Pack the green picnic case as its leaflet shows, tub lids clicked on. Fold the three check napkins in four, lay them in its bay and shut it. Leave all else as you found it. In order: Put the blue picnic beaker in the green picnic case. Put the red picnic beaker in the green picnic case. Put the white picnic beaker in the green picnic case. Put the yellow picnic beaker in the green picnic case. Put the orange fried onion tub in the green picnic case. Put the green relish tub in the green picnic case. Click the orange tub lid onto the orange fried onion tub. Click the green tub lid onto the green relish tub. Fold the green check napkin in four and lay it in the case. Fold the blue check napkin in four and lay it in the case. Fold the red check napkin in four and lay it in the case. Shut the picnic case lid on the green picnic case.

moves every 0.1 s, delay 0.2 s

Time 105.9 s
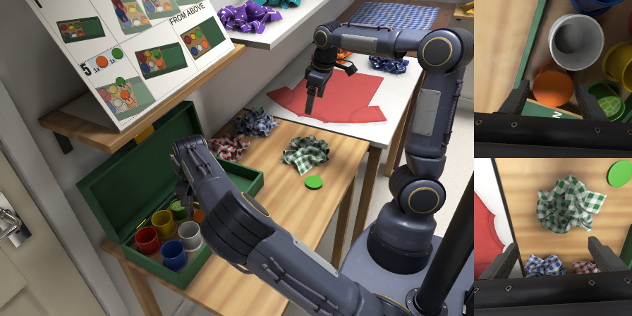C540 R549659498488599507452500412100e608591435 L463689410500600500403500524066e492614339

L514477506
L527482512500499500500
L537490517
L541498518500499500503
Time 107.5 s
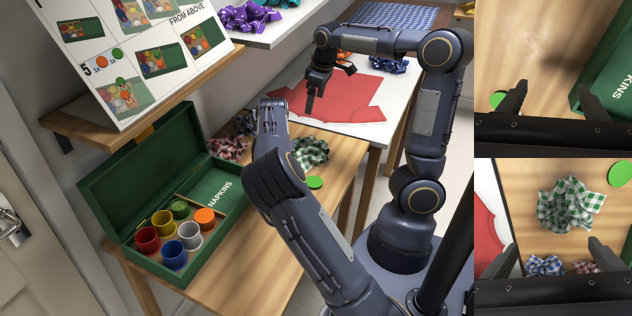C540 R549659498488599507452500412100e607591436 L516682439500600500402500520072e511610363

L541509517501499500500
L538516516
L534519515
L528517512
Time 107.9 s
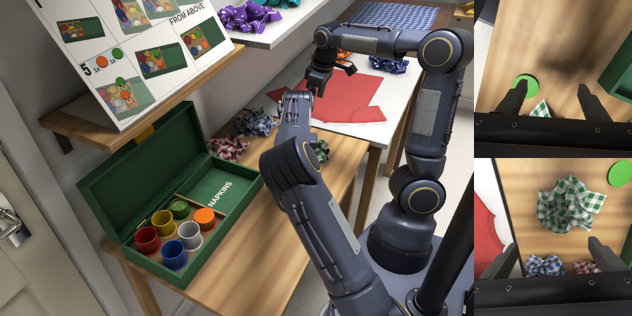C540 R549659498488599507452500412100e607591435 L533685447500600500402500519072e519613373

L521513508
L515509506
L507505503
hold
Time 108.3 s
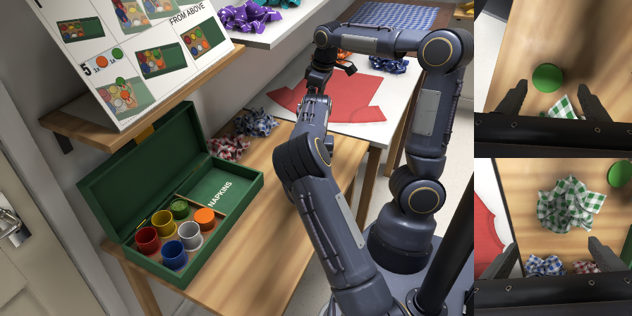C540 R549659498488599507452500412100e607591435 L543691452500600500402500519072e523616378

L500499499
hold
hold
hold
L500503498
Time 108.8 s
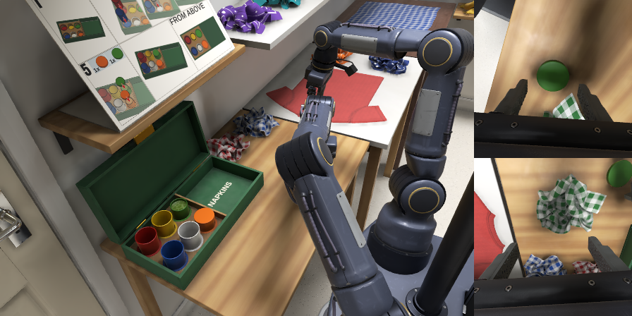C540 R549659498488599507452500412100e607591435 L545693454500600500402500519072e524617380

L500507498
L500512498
L500515499
L500517499
L501516498500501500497
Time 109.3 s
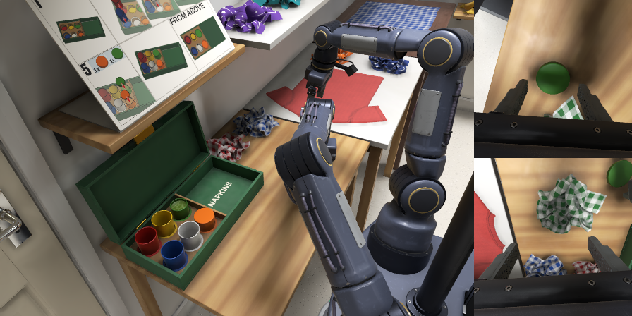C540 R549659498488599507452500412100e607591435 L545696453500600500402500519072e523617380

L501513498
L500508499
L500504499
hold
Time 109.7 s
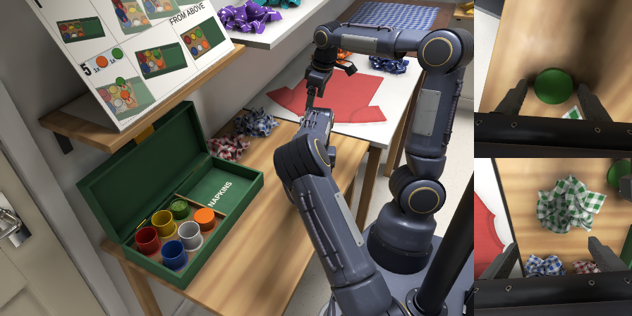C540 R549659498488599507452500412100e607591435 L545702453500600500402500519072e523619382

hold
hold
hold
hold
L500499499500500500494
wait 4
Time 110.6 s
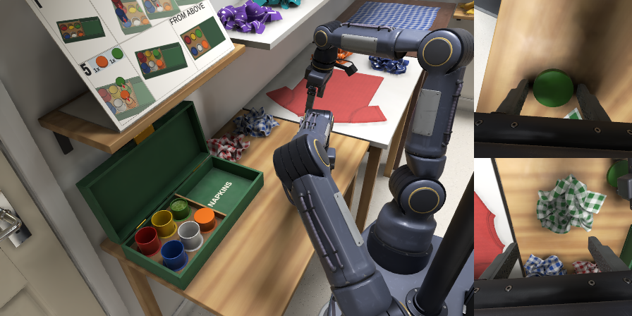C540 R549659498488599507452500412100e607591435 L545703453500600500402500519069e523620382

L500499499500500500494
hold
L500500499500500500494
hold
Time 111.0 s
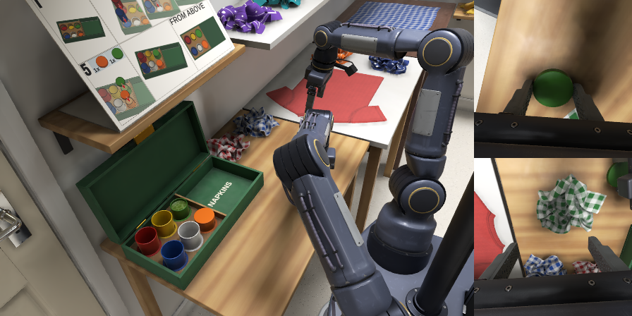C540 R549659498488599507452500412100e607591435 L544703453500600500402500519057e523620382

hold
hold
L501500499500500500494
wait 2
L498491498
L496480498
L492468498
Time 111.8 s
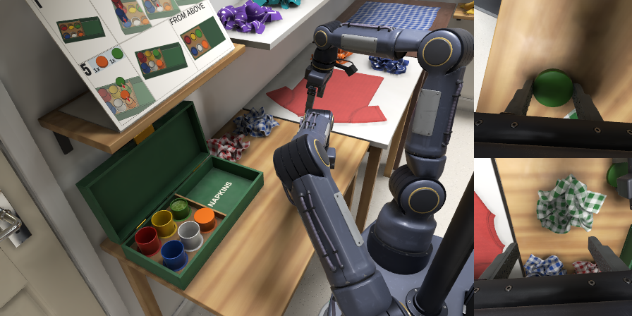C540 R549659498488599507452500412100e607591436 L544703453500600499402500520055e523620382

L489464497e494491490
L481468495
L471475494
L463486493
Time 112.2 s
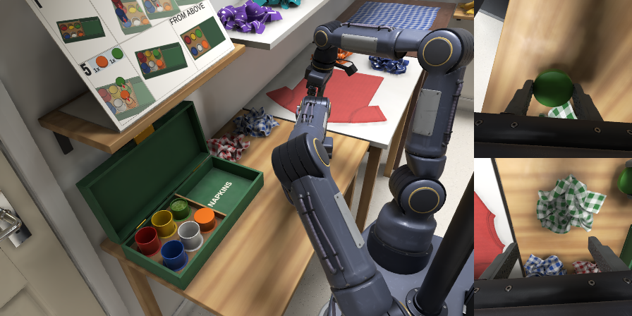C540 R549659498488599507452500412100e607591436 L540689452500600500402500520055e521616377

L460493493
L460497492
L460497492
L458497491
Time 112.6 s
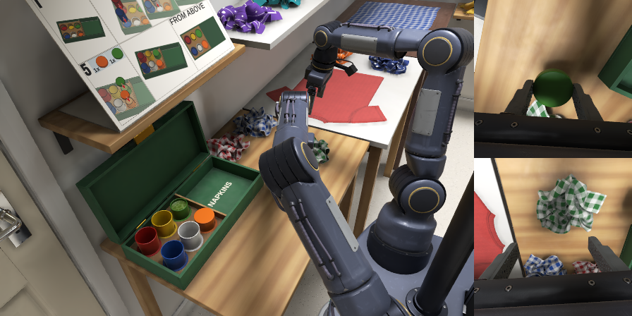C540 R549659498488599507452500412100e607591436 L524686449500600500402500520055e514615372

L458498491
L458497492
L459497492
L460497492
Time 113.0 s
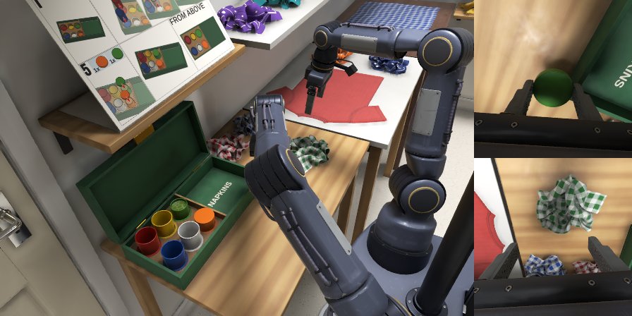C540 R549659498488599507452500412100e607591436 L508685445500600499402500519055e509615368

L459498491
L460498490
L459498488
L460498487
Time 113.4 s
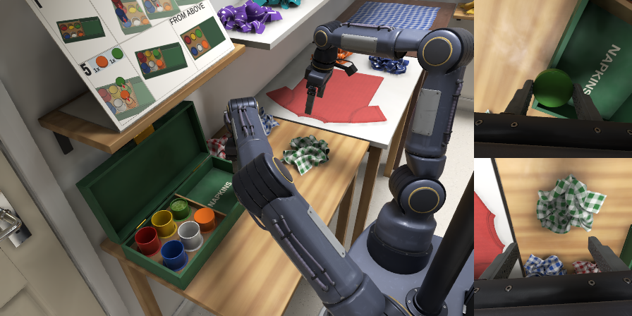C540 R549659498488599507452500412100e607591435 L492684442500600499402500520055e503617365

L460498485
L461499484
L461499484
L461499484
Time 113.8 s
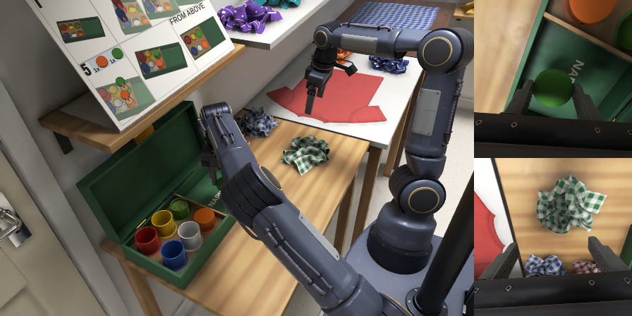C540 R549659498488599507452500412100e608591435 L475684436500600499402500520055e498619362

L462499484
L461498483
L462499484
L466499486
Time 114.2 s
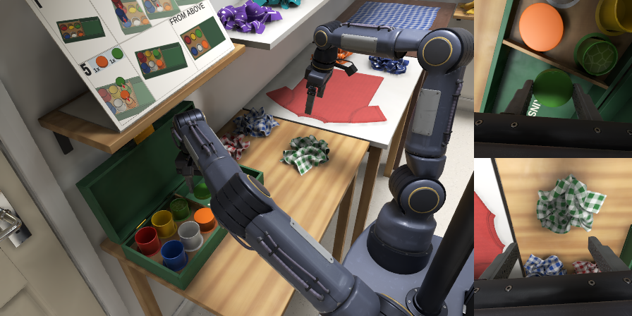C540 R549659498488599507452500412100e608591435 L459683429500600500402500520055e493622358

L470500487
L479503491
L488507493
L495505496
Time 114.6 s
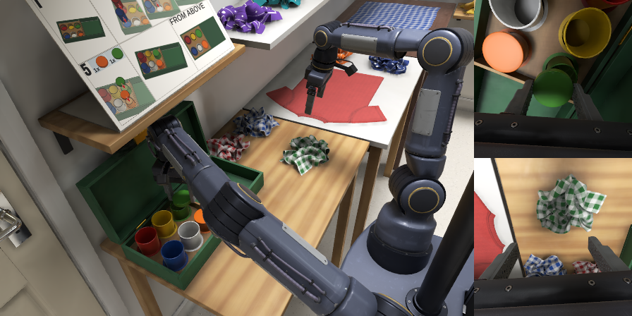C540 R549659498488599507452500412100e608591435 L445684423500600500402500519055e489626358

Le496504498
hold
L501500499
hold
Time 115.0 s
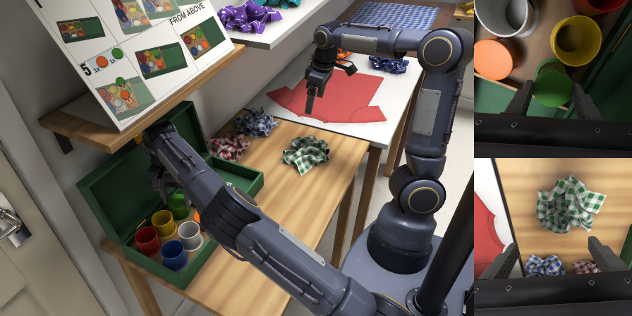C540 R549659498488599507452500412100e608591435 L443685422500600500402500520055e488628357

hold
L501501499
L501502499
L501502499
L500502499
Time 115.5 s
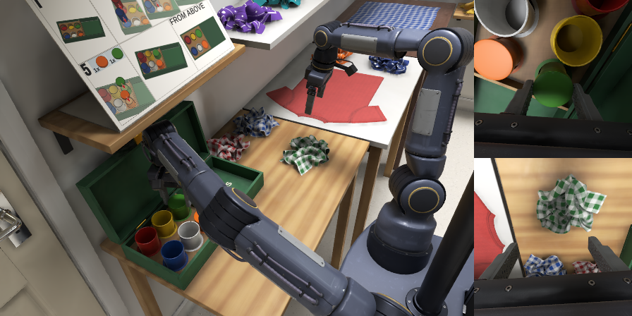C540 R549659498488599507452500412100e608591435 L443686422500600499402500519055e487629357

L500503500
L500504499
L500499499
hold
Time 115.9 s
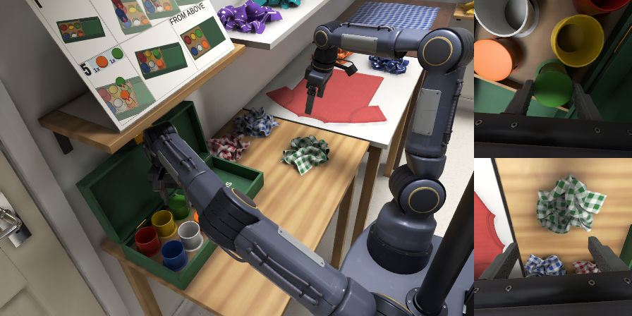C540 R549659498488599507452500412100e608591435 L443686422500600500402500519055e487629357

hold
hold
hold
hold
L501499499
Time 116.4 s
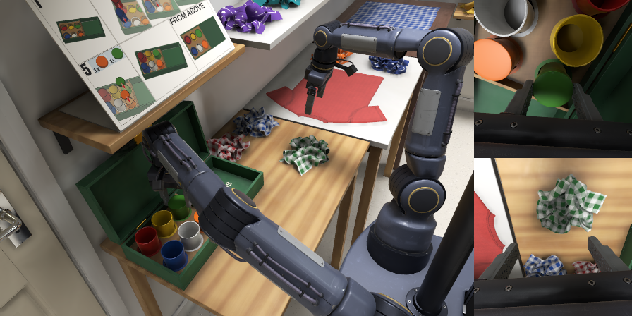C540 R549659498488599507452500412100e608591436 L443686422500600499402500519055e487629357

L501499500
L501500500
L501501500
L501503499
L501503499
L500503499
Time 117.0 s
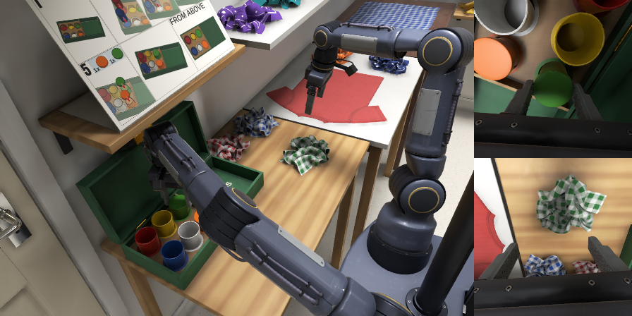C540 R549659498488599507452500412100e608591435 L444687422500600499402500519055e487629357

L500502499
L500503499
L501503499
L501503499
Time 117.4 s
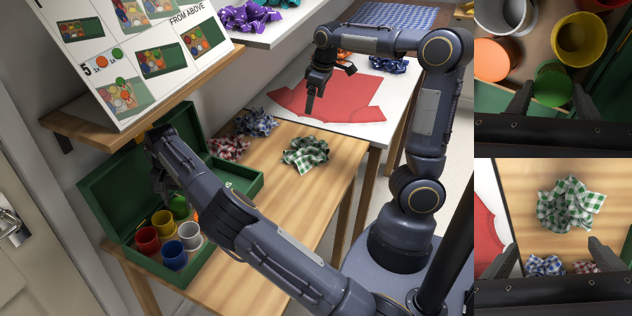C540 R549659498488599507452500412100e608591435 L443688422500600499402500519055e487629357

L500499499
hold
hold
hold
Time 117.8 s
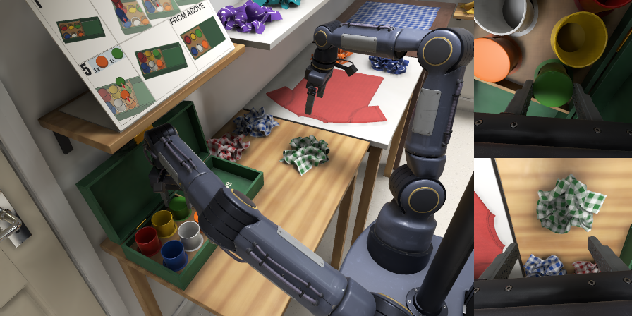C540 R549659498488599507452500412100e607591435 L443688422500600499402500519055e487629357

hold
hold
L501501499
L501502499
hold
hold
L501503499
L501504499
hold
hold
L501506499
L501507499
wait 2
L501508499
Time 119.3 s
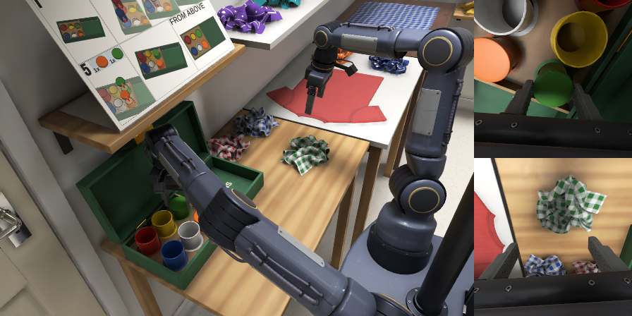C540 R549659498488599507452500412100e607591436 L444688422500600500402500519055e487629357

L501509498
hold
L501509499
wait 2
L501504499
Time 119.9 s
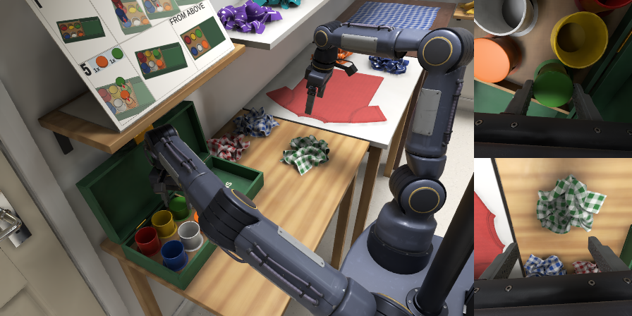C540 R549659498488599507452500412100e607591436 L443689422500600500402500519055e487629357

L501499499
L501497499
L501495499
hold
hold
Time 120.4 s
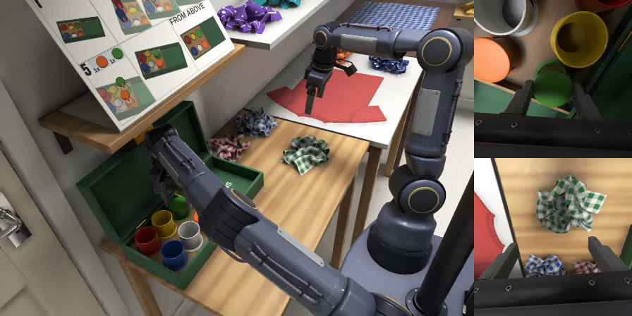C540 R549659498489599507452500412100e607591436 L443689422500600499402500519055e487629357

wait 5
L500500499
L500501499
L501502499
L501502499
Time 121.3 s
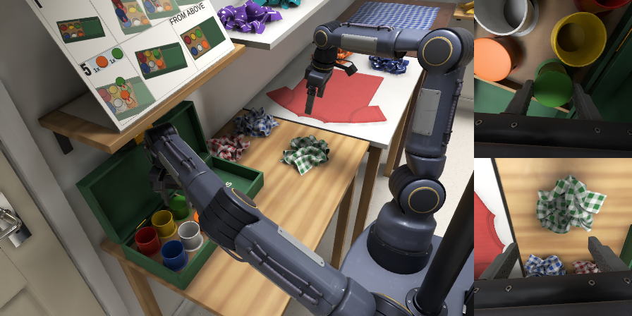C540 R549659498488599507452500412100e608591435 L443688422500600499402500519055e487629357

hold
hold
L501499499501500500511
hold
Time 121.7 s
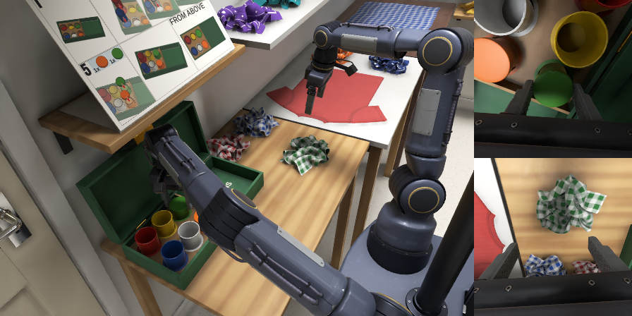C540 R549659498488599507452500412100e608591435 L444689422500600499402500519055e487629357

hold
hold
hold
hold
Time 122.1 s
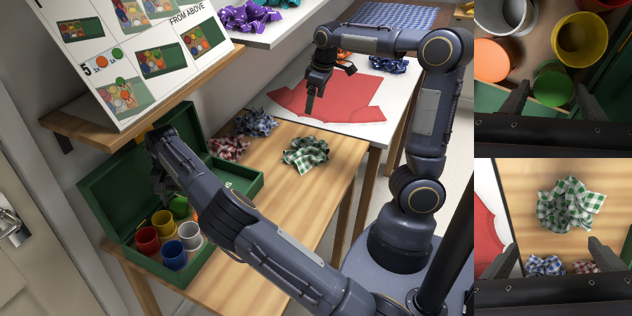C540 R549659498488599507452500412100e608591435 L444688422500600500402500519066e487629356

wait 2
L500490499
L502481499500499500504
L513476502502497500500
L524478504505496499511
L534483507507494499500
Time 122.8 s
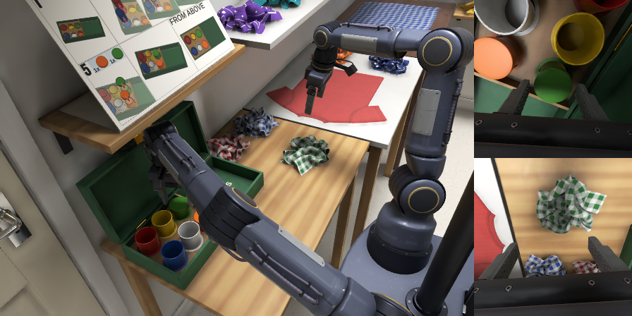C540 R549659498488599507452500412100e608591435 L444685422500600500402500519066e488628357

L538491508508493498509
L533495506507494498500
L523496504505496499500
L512498502
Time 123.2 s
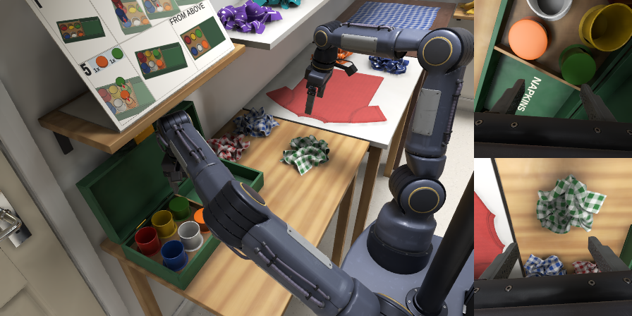C540 R549659498488599507452500412100e608591435 L458678426501599510400500510079e492617349

L505499500501499500500
L500499499
hold
L500500499
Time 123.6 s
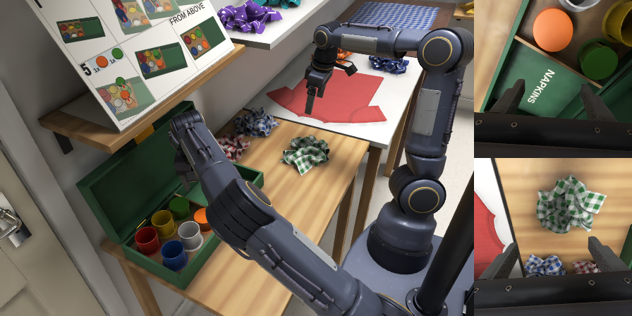C540 R549659498488599507452500412100e607591436 L462678427501599513400500507079e493616347

R500499498
R499499497 B500498500
R499499496 B500496500
R498499495 B500495500
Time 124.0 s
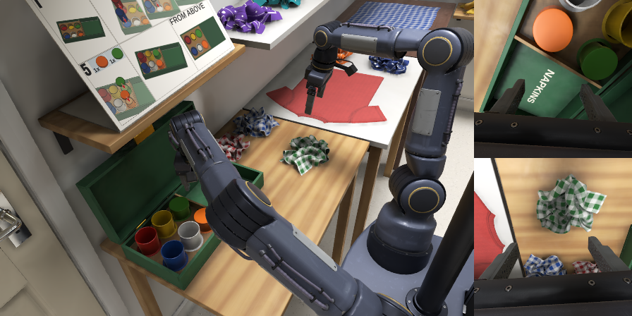C540 R549659498488599507452500412100e608591435 L462678427501599513400500507079e493616347

R498499494 B500494500
R497499492 B500493500
R496499492 B500492500
R495499491 B500491500
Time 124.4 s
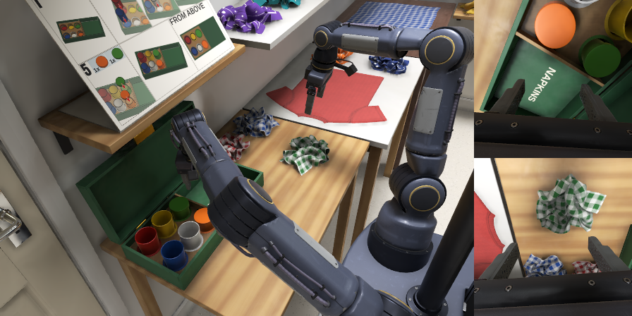C540 R549659498488599507452500412100e609591437 L463678429501599514400500507079e494616349

R494499489 B500489500
R494500489 B500488500
R494500488 B500487500
R494499487 B500486500
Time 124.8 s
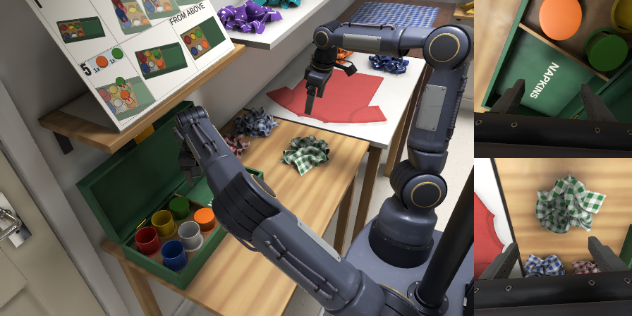C540 R549659498488599507452500412100e612591440 L465678432501599514400500507079e495616352

R493498486 B500485500
R493499486 B500485500
R492499485 B500484499
R491499484 B500483499
